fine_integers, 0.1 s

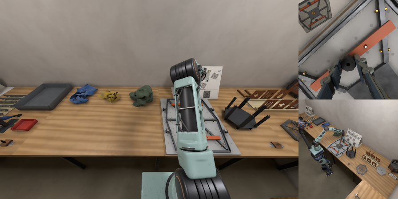R 607 -195 913, 0 0 -100, -43 -90 0, 34. Base. Camera 3 135 1511, 73 0 -69, 0 -100 0
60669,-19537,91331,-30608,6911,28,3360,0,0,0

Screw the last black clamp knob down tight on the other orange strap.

60759,-19326,91356,-30113,8542,-2,0,1,18,5
